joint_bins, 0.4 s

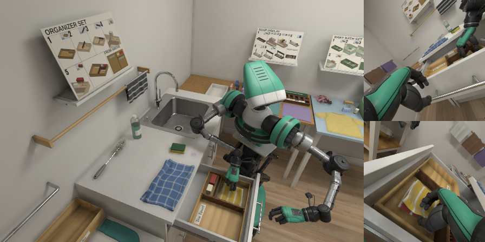R joints 78 14 -101 115 26 -75 78, 353 128 37, 4 0 -100, 84 54 4, 22, tips 15 28 124, 24 65 125, 6 65 125, -10 41 65, -22 40 59. L joints -42 59 47 102 135 -58 -79, 400 424 132, 34 -36 -87, -61 62 -50, 25, tips 15 -27 124, 24 -67 125, 6 -67 125, -10 -40 66, -21 -39 60. Torso joints 229. Base. Camera 1133 580 1164, -50 -63 -59, -79 62 1

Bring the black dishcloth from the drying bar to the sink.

132 130 135 140 136 118 127 62 128 127 128 128 129 128 128 128 128 128 127 128 128 128 128 128 128 128 128 128 128 128 68 128 128 128 128 128 128 128 128 128 128 128 128 128 128 128 128 128 128 128
